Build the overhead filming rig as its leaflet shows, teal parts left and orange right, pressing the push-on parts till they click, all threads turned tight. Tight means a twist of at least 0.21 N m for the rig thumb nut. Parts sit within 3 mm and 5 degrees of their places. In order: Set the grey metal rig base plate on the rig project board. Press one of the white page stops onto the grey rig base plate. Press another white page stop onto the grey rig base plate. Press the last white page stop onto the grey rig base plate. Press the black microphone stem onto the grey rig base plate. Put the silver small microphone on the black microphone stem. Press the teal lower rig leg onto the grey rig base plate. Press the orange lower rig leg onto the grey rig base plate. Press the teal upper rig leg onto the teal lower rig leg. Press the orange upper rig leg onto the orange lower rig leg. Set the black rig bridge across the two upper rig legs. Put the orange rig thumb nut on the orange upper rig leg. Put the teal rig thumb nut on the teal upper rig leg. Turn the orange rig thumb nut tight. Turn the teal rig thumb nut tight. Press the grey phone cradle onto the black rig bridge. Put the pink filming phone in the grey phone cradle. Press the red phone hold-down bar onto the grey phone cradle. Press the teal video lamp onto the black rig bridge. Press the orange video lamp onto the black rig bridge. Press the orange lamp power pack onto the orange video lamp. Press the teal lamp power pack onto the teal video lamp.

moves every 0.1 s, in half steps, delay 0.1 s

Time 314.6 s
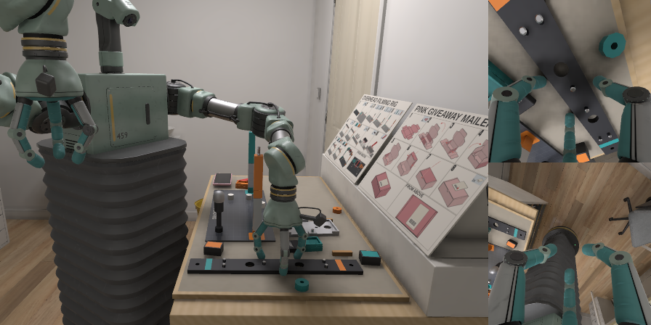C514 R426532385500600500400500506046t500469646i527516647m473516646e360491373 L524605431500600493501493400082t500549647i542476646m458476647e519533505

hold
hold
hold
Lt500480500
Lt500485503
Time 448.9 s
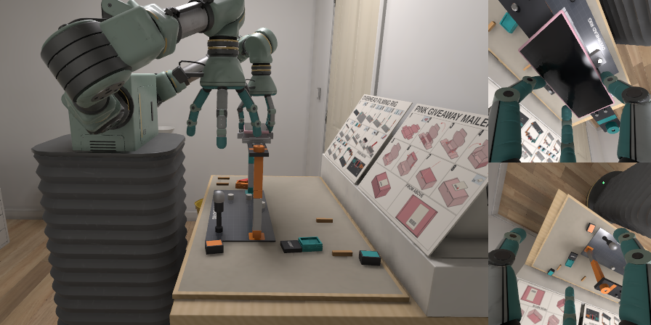C514 R491528421500600500497500600142t500420647i570540647m430540647e446496374 L515537516503600500400503506078t500561649i542475648m477480647e490478583

L497500506505500491500
L497504506505500491500
L496506504
L497508503
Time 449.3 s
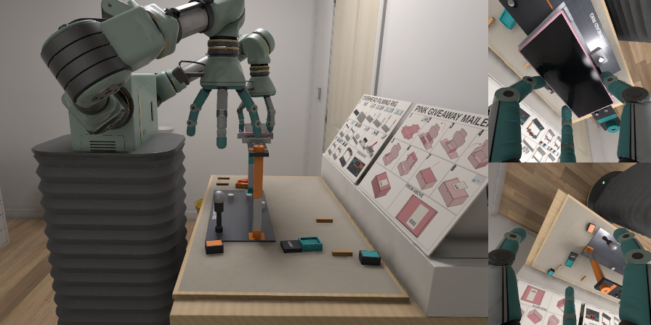C514 R491528420500600500497500600142t500420647i570540647m430540647e446496374 L515538516507600503400506506078t500561649i542475648m477480647e490478582

L496506502
L493504499
L490500496
L491500498499500501500
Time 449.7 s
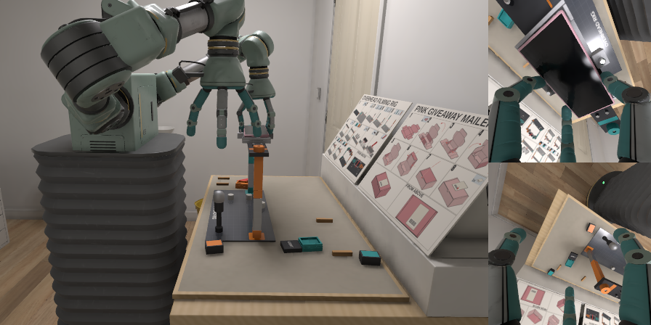C514 R491528421500600500497500600142t500420647i570540647m430540647e446496374 L515540516507600503400507506078t500561649i542475648m477480647e490478582

L494502500496500504500
L497506503495500509500
L499508504493500510500
hold
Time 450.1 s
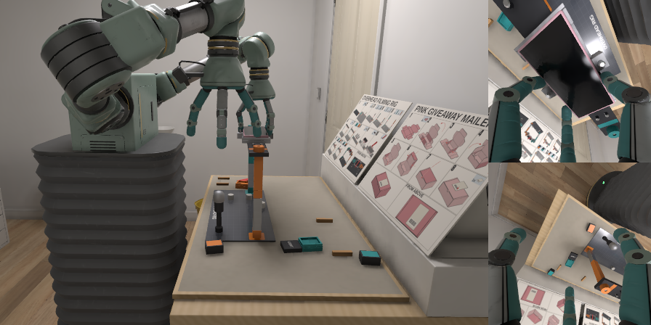C514 R491528420500600500497500600142t500420647i570540647m430540647e446496374 L514541516504600501400504505078t500561649i542474648m476480647e491479583

hold
hold
Lt500508499i508496500m494497500
Lt500507499i510494499
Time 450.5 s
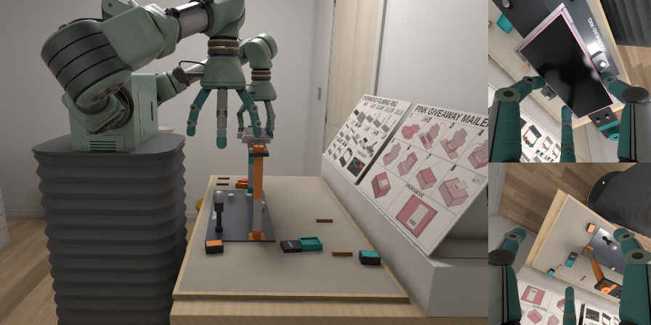C514 R491528420500600500497500600142t500420647i570540647m430540647e446496374 L514541516502600500400502505078t500561649i542474648m476480647e491481583

Lt500509499m494497500
Lt500507499i509495499m493497500
L497498503t500504500i501500500m497498500
Lt500503500i498502500m498502500
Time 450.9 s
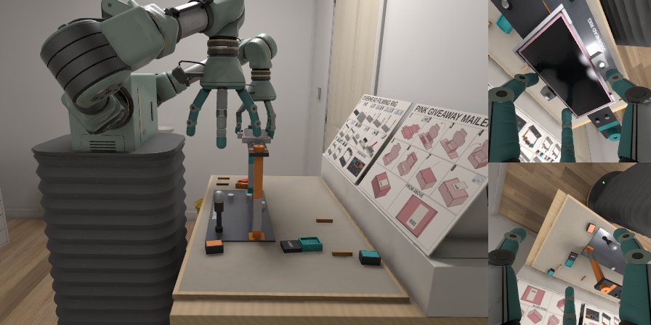C514 R491528420500600500497500600142t500420647i570540647m430540647e446496374 L514541516502600500400502506099t500571648i553468647m469476647e491481583

Lt500503500i497503500m500504500
Lt500504500m500505500
Lt500504500
Lt500505499m500505499
Lt500506498m499507498
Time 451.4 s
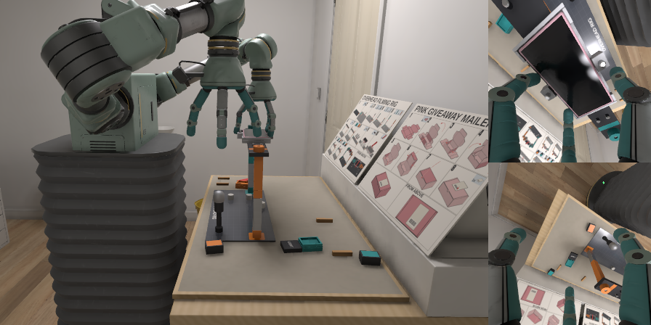C514 R491528420500600500497500600142t500420647i570540647m430540647e446496374 L514541516502600500400502506100t500576648i550471647m468479647e491481583

L496498502t500506498m499507498
Lm499507498
Lt500503499m499507499
L494494503t500503499m500507500
L494490503t500503499m501506501
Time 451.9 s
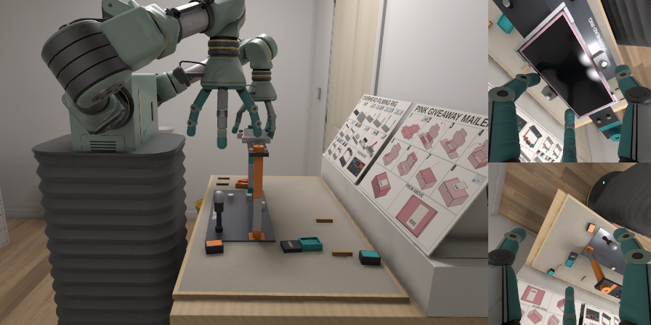C514 R491528420500600500497500600142t500420647i570540647m430540647e446496374 L515542516502600500400502506104t500583646i550471647m467481646e491481583

L496482504t500503499m502505501
L496472504m502505501
L494464503m503504500
L496460502m503501499
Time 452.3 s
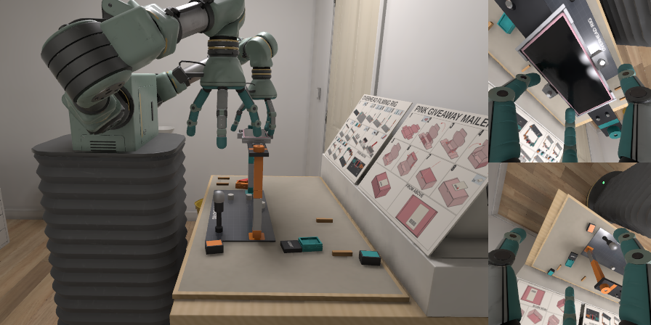C514 R491528421500600500497500600142t500420647i570540647m430540647e446496374 L515540516502600500400502506105t500586645i550471647m468483648e491480583

L499464501t500499501m500497499
L499470501m498496499
L499480501t500498501
hold
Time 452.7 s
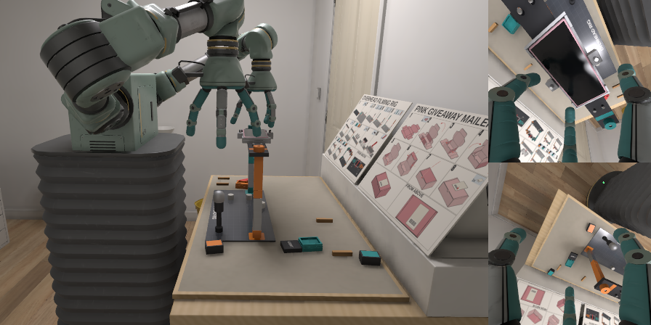C514 R491528420500600500497500600142t500420647i570540647m430540647e446496374 L514534516502600500400502506104t500586646i550471647m469483647e489477583

hold
hold
hold
L495490517501494499500t500488500i494504499m504502500
L493482534500484500500t500485500i490506499
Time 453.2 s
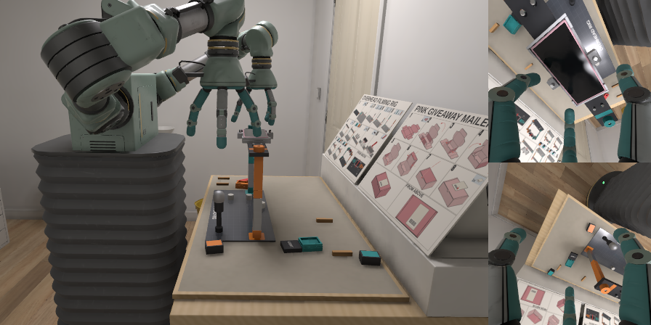C514 R491528421500600500497500600142t500420647i570540647m430540647e446496374 L514533516502600500400502506104t500585646i550471647m468481646e489476582

L491466565500466500500t500484500i490506500m504502500
L487454594500452500500t500483500i489506500
L485444619499440499500t500482500i490506500m501501500
L483444634497434500500t500483500i490506500
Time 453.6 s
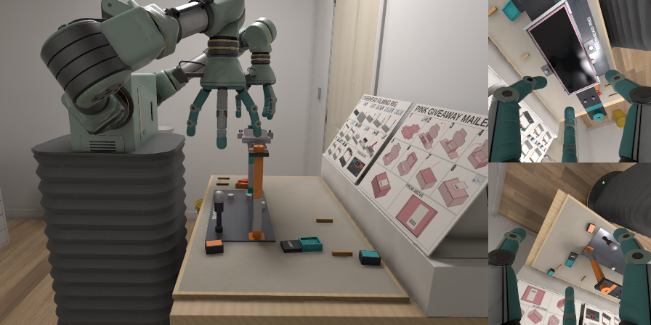C514 R491528420500600500498500600142t500420647i570540647m430540647e446496374 L514529524502600500400502490080t500566647i540477646m472483646e486474589

L482454641499430501500t500486500i491505500
L482470647499428501500t500488500i496502500
L481484648501428501500t500488500i497502500
L482498647500428500500t500488500
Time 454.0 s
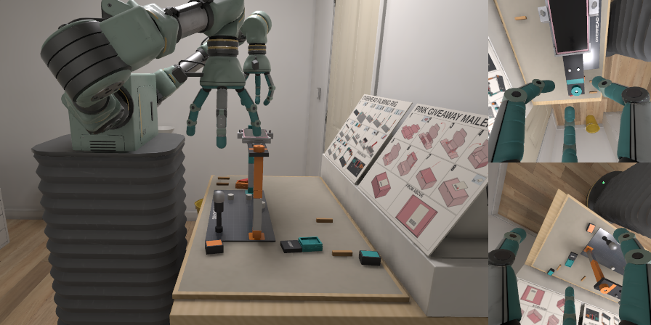C514 R491528421500600500497500600142t500420647i570540647m430540647e446496374 L512521546502600500411502454059t500546647i529483646m472484646e475471607

L483520637500428503500t500499500i498501500m502501500
L485546619499428501500t500495499i491505498m508505498
L487580597500428503500t500498500i499501500m501500500
L490608575501428501500t500491498i493504498m506504498
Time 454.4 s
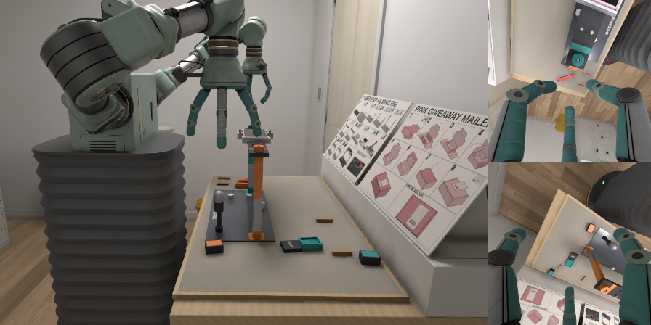C514 R491528421500600500497500600142t500420647i570540647m430540647e446496374 L509523569501600500438501422050t500538647i527485646m474485646e465476623

L491628560501428501500t500498500i504498501m496498501
L492638550500428500500t500498500m496498501
L491642549500426500500
L491642549500426500500
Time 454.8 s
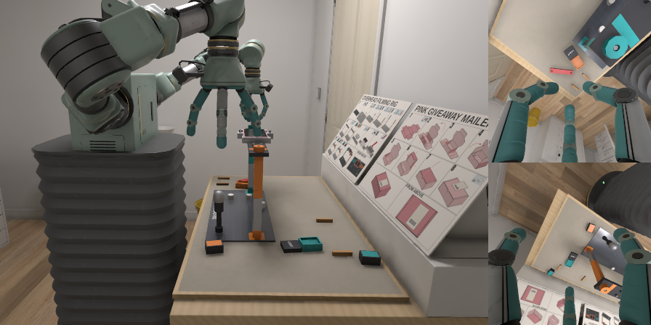C514 R491528421500600500497500600142t500420647i570540647m430540647e446496374 L508543580500600501474501403045t500532646i525485646m475486646e462489633

L491642549500426500500e484578535
L491642549500428500500
L492642547500428500500
L492642547500430500500
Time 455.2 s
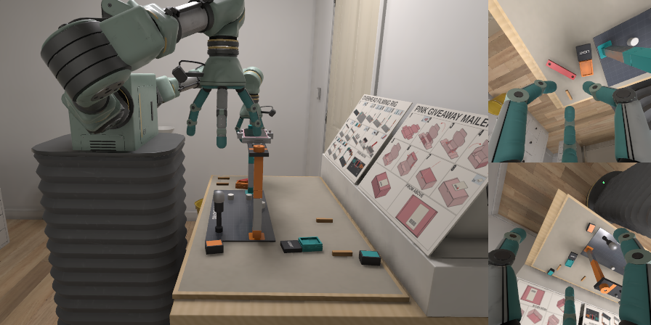C514 R491528421500600500497500600142t500420647i570540647m430540647e446496374 L507567588500600500515501401048t500532646i527484646m472484647e460503639

L493632543500436500500
L494616536501448499500
L494588524501464499500
L495558514500478497500
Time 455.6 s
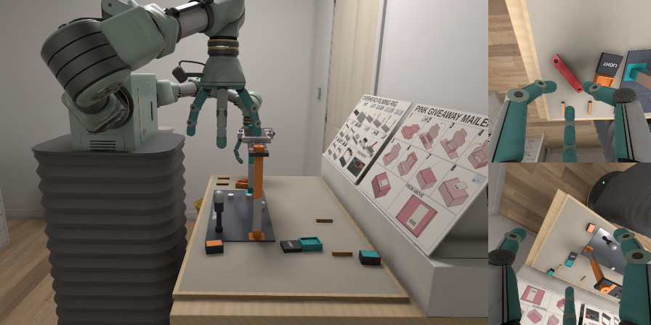C514 R491528421500600500497500600142t500420647i570540647m430540647e446496374 L507589595499600500550501413048t500532646i528484646m472484647e457515643

L496530507
hold
L497502500500500500500
hold
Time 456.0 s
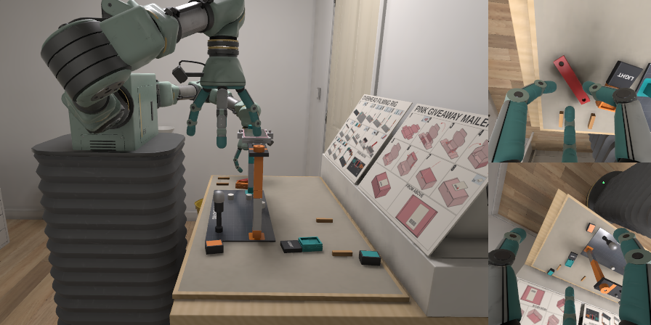C514 R491528421500600500497500600142t500420647i570540647m430540647e446496374 L506597597500600500558500419048t500532646i528484646m472484647e456519643

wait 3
L499498499
L500498497
hold
hold
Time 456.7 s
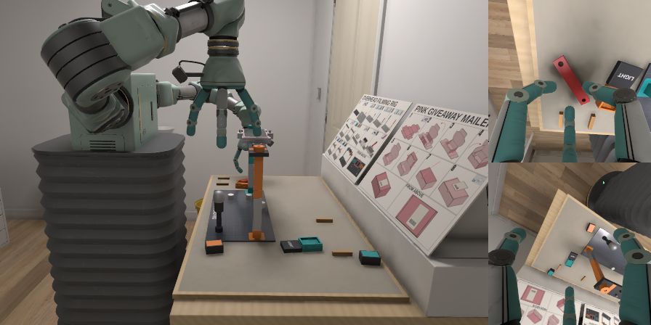C514 R491528421500600500497500600142t500420647i570540647m430540647e446496374 L507597597500600500558501418048t500532646i528484646m472484647e457519643

hold
L499504499
L497514497
L498528496
L498538496499498499500
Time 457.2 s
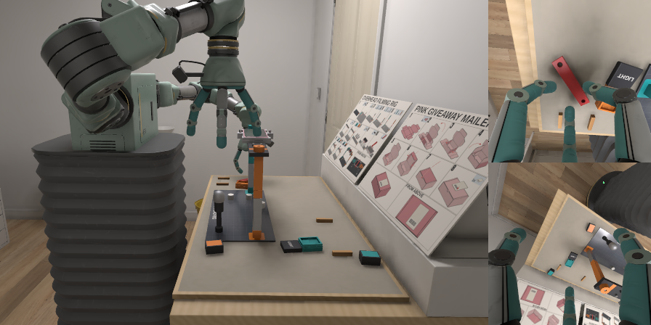C514 R491528421500600500497500600142t500420647i570540647m430540647e446496374 L507598596499600500558501418048t500532646i528484646m472484647e457520643

L500538497
L499530499
L497518500
hold
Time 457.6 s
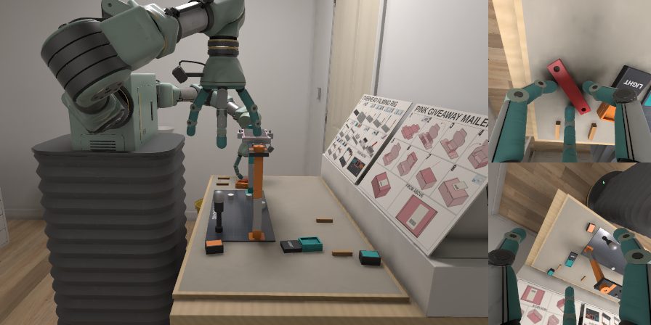C514 R491528421500600500497500600142t500420647i570540647m430540647e446496374 L507604596500600500559500419048t500532646i528484646m472484647e458523642

hold
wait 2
Lt500496500i496502500m504502500
hold
Lt500496500m504502500
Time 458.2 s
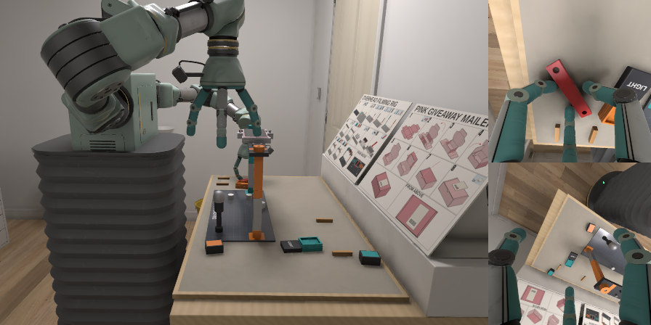C514 R491528421500600500497500600142t500420647i570540647m430540647e446496374 L507606596500600500559500419047t500531646i527484646m473484647e458523642

Lt500496500i496502500m504502500
Lt500496500i496502500m504502500
Lt500496500i496502500m504502500
Lt500496500i496503500m504503500
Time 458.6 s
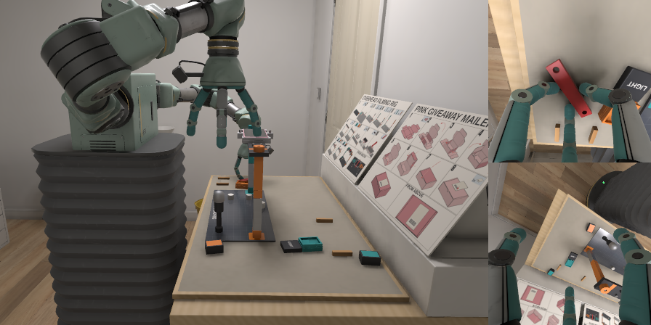C514 R491528421500600500497500600142t500420647i570540647m430540647e446496374 L507606596500600500559500419036t500525646i523487647m477487647e458523642

Lt500496500i496503500m504503500
Lt500501500i500501500m505503500
L500498500m505503500
Lm506504499
Lm507504499
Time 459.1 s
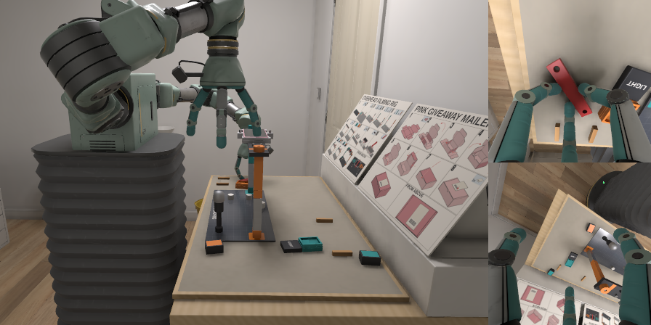C514 R491528421500600500497500600142t500420647i570540647m430540647e446496374 L506605596500600500559500419032t500525647i520488647m480488648e458523642

Lm507504499
Lt500496499i495502499m505503498
Lt500492497i490505496m510506494
Lt500488495i486508493m513509491
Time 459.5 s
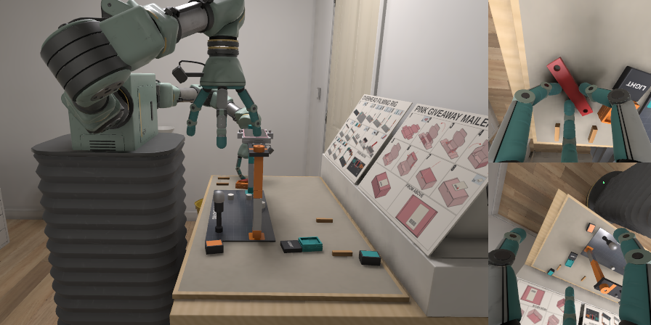C514 R491528421500600500497500600142t500420647i570540647m430540647e446496374 L507605596500600500559500419029t500526647i520489647m485490648e458523642

Lm512509492
Lt500488496i493505497m510510494
Li496505498m508510495
hold
hold
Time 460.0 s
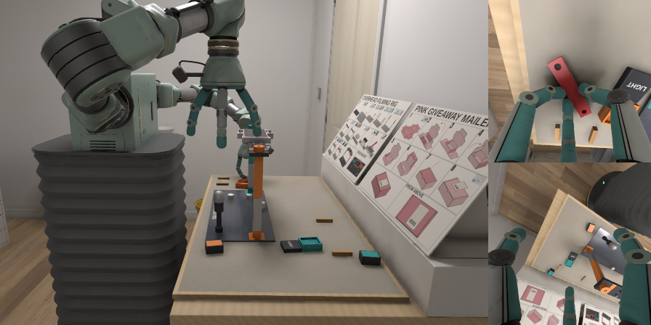C514 R491528421500600500497500600142t500420647i570540647m430540647e446496374 L507606596500600500559500419020t500524646i512491644m489490645e458523642

L497488500t500488495m507511495
L499476499
L498450493500502500500
L499424486500506500500i497506498m506512495
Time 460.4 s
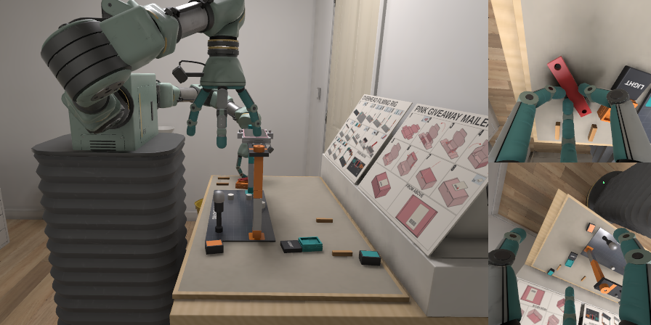C514 R491528421500600500497500600142t500420647i570540647m430540647e446496374 L507604596500600500558500419020t500524646i512491644m489491645e458523642

L499394472500510500500
L498372460497514500500
L499356450497516500500e516428485
L499350448497518500500
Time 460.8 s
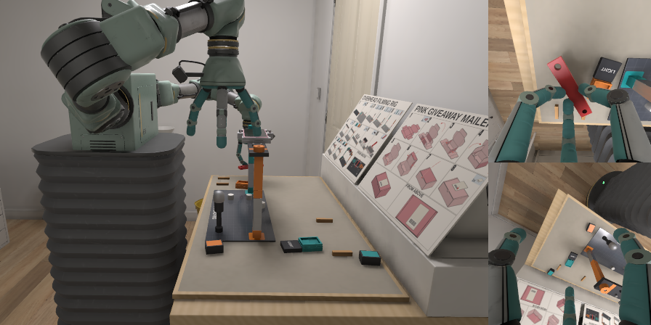C514 R491528421500600500497500600142t500420647i570540647m430540647e446496374 L507587591500600499554499416020t500524647i512492644m489491645e458516642

L498346446497518500500i498506498m505512495
L499346445497520500500
L498346446497520500500
L499346445497520500500
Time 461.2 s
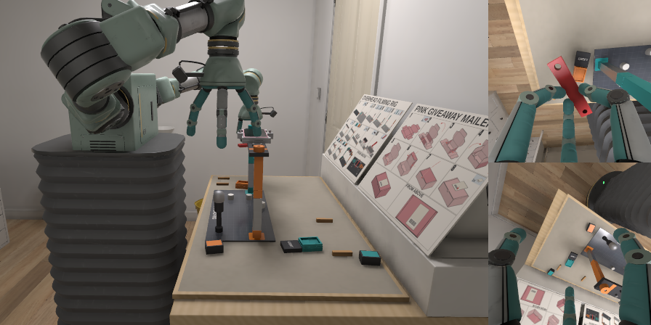C514 R491528421500600500497500600142t500420647i570540647m430540647e446496374 L507562582500600497544498410020t500525647i513492644m489491645e461504639

L499352442497520500500
L499362434497520500500t500487494i499506498m504513495
L499388415497520500500
L500416397497520500500
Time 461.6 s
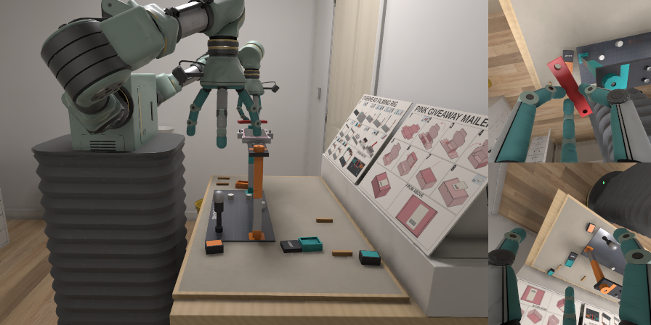C514 R491528421500600500497500600142t500420647i570540647m430540647e446496374 L508539572500600496534496406020t500525646i513492644m489492645e465491632

L502450371497518500500
L503474356496518499500i500506499m505511496
L504492346496520499500
L502498341496520499500
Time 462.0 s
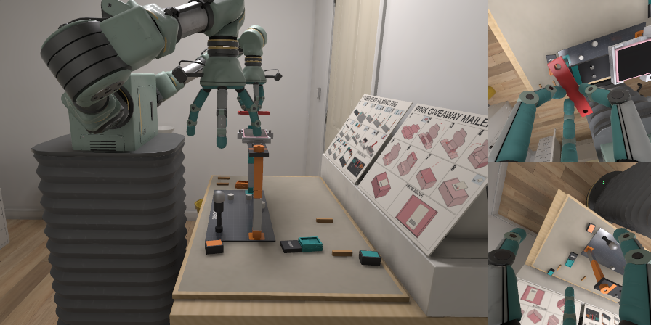C514 R491528421500600500497500600142t500420647i570540647m430540647e446496374 L508530551500600495524495403020t500525646i513492644m489492645e474482618

L502498341496520499500
L501500346496518499500
L500506364496516499500
L500514388496514499500t500486494i501506499
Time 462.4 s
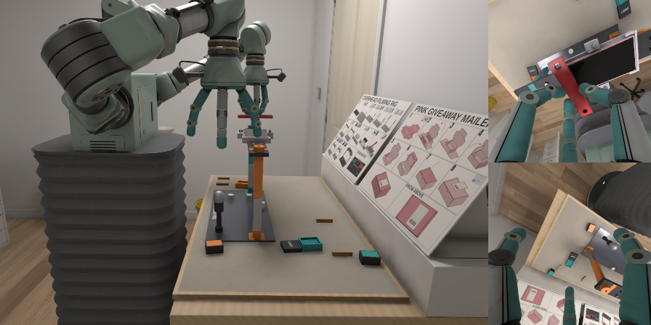C514 R491528420500600500497500600142t500420647i570540647m430540647e446496374 L509530525499600493513493401020t500525646i513492645m489492646e486480598

L500518426
L498518460
L498512485
hold
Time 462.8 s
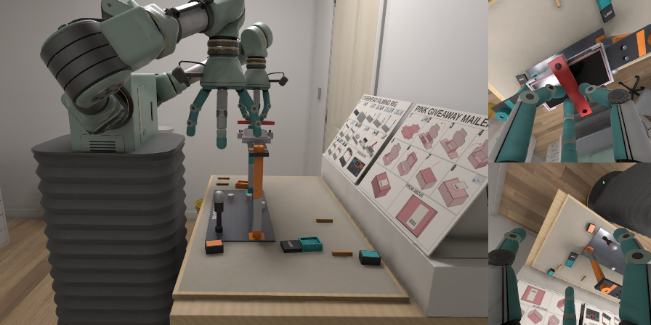C514 R491528420500600500498500600142t500420647i570540647m430540647e446495374 L509533513499600492508492401020t500525646i514493645m489492646e491482586

hold
hold
hold
hold
